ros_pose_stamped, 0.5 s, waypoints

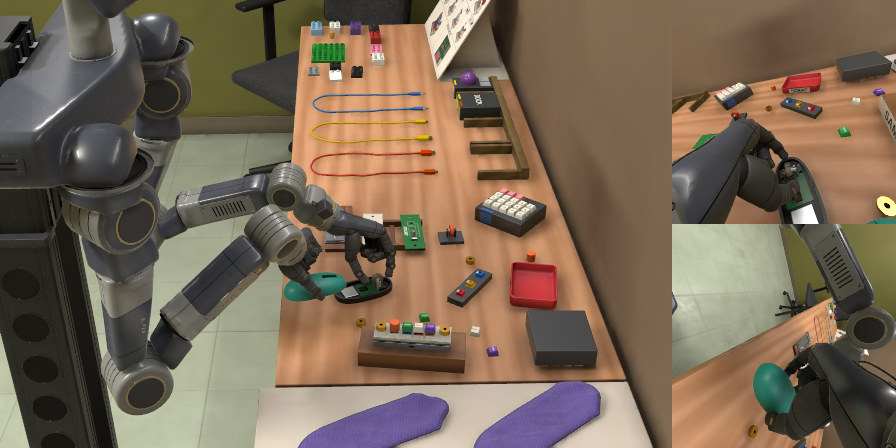R 338 36 85, 49 15 -86, -35 94 -4, 31, tips 16 15 124, 15 78 125, 7 45 63, -10 43 56, -22 42 51. L 453 136 32, 25 -30 -92, -91 -40 -12, 18, tips 15 -24 124, 15 -70 126, 6 -43 74, -10 -40 66, -22 -39 60. Base. Camera 401 -1336 1062, -1 85 -53, 100 0 -2
right_pose: {position: {x: 0.3378, y: 0.0356, z: 0.0851}, orientation: {x: -0.177, y: 0.947, z: 0.031, w: 0.266}}
right_gripper: {position: 0.0314}
right_thumb: {thumb_x: 0.0156, thumb_y: 0.0148, thumb_z: 0.1244}
right_index: {index_x: 0.0152, index_y: 0.0779, index_z: 0.1254}
right_middle: {middle_x: 0.0066, middle_y: 0.0446, middle_z: 0.0625}
right_ring: {ring_x: -0.0103, ring_y: 0.0426, ring_z: 0.0556}
right_little: {little_x: -0.0220, little_y: 0.0419, little_z: 0.0507}
left_pose: {position: {x: 0.4530, y: 0.1362, z: 0.0324}, orientation: {x: 0.814, y: -0.546, z: 0.190, w: 0.055}}
left_gripper: {position: 0.0180}
left_thumb: {thumb_x: 0.0150, thumb_y: -0.0236, thumb_z: 0.1241}
left_index: {index_x: 0.0153, index_y: -0.0697, index_z: 0.1257}
left_middle: {middle_x: 0.0061, middle_y: -0.0435, middle_z: 0.0744}
left_ring: {ring_x: -0.0097, ring_y: -0.0403, ring_z: 0.0658}
left_little: {little_x: -0.0216, little_y: -0.0391, little_z: 0.0600}
base: {forward: 0.0000, left: 0.0000, turn_left: 0.000}

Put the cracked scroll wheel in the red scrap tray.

right_pose: {position: {x: 0.3378, y: 0.0357, z: 0.0851}, orientation: {x: -0.177, y: 0.947, z: 0.031, w: 0.266}}
right_gripper: {position: 0.0159}
right_thumb: {thumb_x: 0.0163, thumb_y: 0.0334, thumb_z: 0.1214}
right_index: {index_x: 0.0170, index_y: 0.0599, index_z: 0.1224}
right_middle: {middle_x: 0.0066, middle_y: 0.0446, middle_z: 0.0624}
right_ring: {ring_x: -0.0105, ring_y: 0.0429, ring_z: 0.0552}
right_little: {little_x: -0.0214, little_y: 0.0414, little_z: 0.0511}
left_pose: {position: {x: 0.4529, y: 0.1353, z: 0.0304}, orientation: {x: 0.814, y: -0.546, z: 0.190, w: 0.056}}
left_gripper: {position: 0.0000}
left_thumb: {thumb_x: 0.0154, thumb_y: -0.0353, thumb_z: 0.1222}
left_index: {index_x: 0.0165, index_y: -0.0540, index_z: 0.1226}
left_middle: {middle_x: 0.0062, middle_y: -0.0435, middle_z: 0.0720}
left_ring: {ring_x: -0.0097, ring_y: -0.0403, ring_z: 0.0638}
left_little: {little_x: -0.0206, little_y: -0.0391, little_z: 0.0575}
base: {forward: -0.0001, left: 0.0001, turn_left: 0.001}
